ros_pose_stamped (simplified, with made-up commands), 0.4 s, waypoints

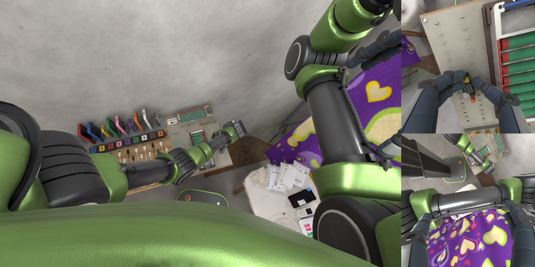R 271 -208 1622, 0 0 -100, 100 0 0, 126, tips 0 -75 146, 12 74 147, -12 74 147. L 441 -33 884, 0 0 -100, -14 99 0, 13, tips 0 16 145, 12 -14 146, -12 -15 146. Base. Head 10 66. Camera 94 9 1814, 40 7 -91, 17 -99 0
right_pose: {position: {x: 0.2711, y: -0.2076, z: 1.6221}, orientation: {x: -0.707, y: -0.707, z: 0.000, w: 0.001}}
right_gripper: {position: 0.1261}
right_thumb: {thumb_x: 0.0000, thumb_y: -0.0748, thumb_z: 0.1456}
right_index: {index_x: 0.0115, index_y: 0.0736, index_z: 0.1467}
right_middle: {middle_x: -0.0115, middle_y: 0.0736, middle_z: 0.1467}
left_pose: {position: {x: 0.4412, y: -0.0334, z: 0.8845}, orientation: {x: 0.068, y: -0.998, z: 0.001, w: 0.000}}
left_gripper: {position: 0.0126}
left_thumb: {thumb_x: 0.0000, thumb_y: 0.0156, thumb_z: 0.1455}
left_index: {index_x: 0.0115, index_y: -0.0135, index_z: 0.1459}
left_middle: {middle_x: -0.0115, middle_y: -0.0148, middle_z: 0.1463}
base: {forward: 0.0000, left: 0.0000, turn_left: 0.000}
head: {pan: 0.170, tilt: 1.149}

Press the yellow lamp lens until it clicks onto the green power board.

right_pose: {position: {x: 0.2714, y: -0.2075, z: 1.6220}, orientation: {x: -0.707, y: -0.707, z: 0.001, w: 0.001}}
left_pose: {position: {x: 0.4416, y: -0.0339, z: 0.8866}, orientation: {x: 0.068, y: -0.998, z: 0.001, w: 0.000}}
left_gripper: {position: 0.0128}
left_thumb: {thumb_x: 0.0000, thumb_y: 0.0159, thumb_z: 0.1459}
left_index: {index_x: 0.0115, index_y: -0.0143, index_z: 0.1462}
left_middle: {middle_x: -0.0115, middle_y: -0.0152, middle_z: 0.1468}
base: {forward: 0.0001, left: 0.0000, turn_left: 0.000}
head: {pan: 0.168, tilt: 1.147}
